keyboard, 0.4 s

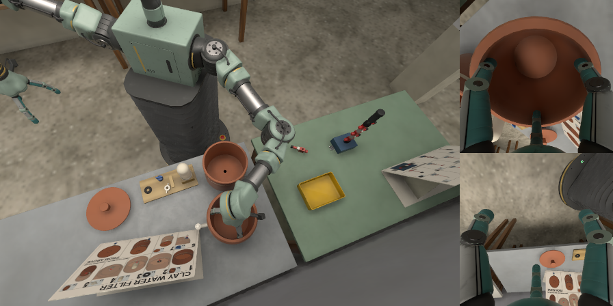R -731 709 500, 0 100 0, 96 0 -28, 142, tips 0 -82 147, 71 41 147, -71 41 147. L 33 832 91, 1 100 -2, 33 -2 -94, 139, tips 0 75 149, 67 -40 149, -69 -39 148. Base. Camera 1008, 2 92 39, 100 -3 0

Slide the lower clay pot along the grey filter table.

L> d40 r1 s26 e11 z3 thumb 0 2 -1 index 3 -1 -2 middle -2 -2 -1
